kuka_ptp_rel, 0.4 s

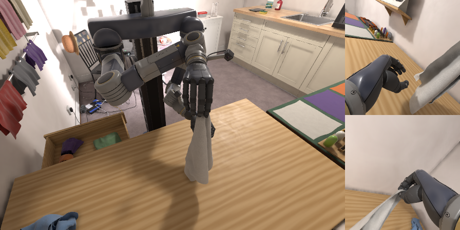R joints 2 94 -71 82 12 -110 75, 609 -34 1162, 54 -25 -81, 73 -35 59, 0, tips 15 42 123, 21 55 125, 4 54 124, -12 50 121, -27 52 109. L joints 84 -22 -115 103 -75 -58 121, 527 44 931, 86 -28 -42, -35 -93 -9, 25, tips 15 -27 124, 21 -67 125, 4 -67 125, -13 -68 122, -27 -70 110. Torso joints 531. Base. Camera 879 -232 1449, -69 27 -67, 39 92 -3

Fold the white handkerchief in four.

L: GRIP(25.2)
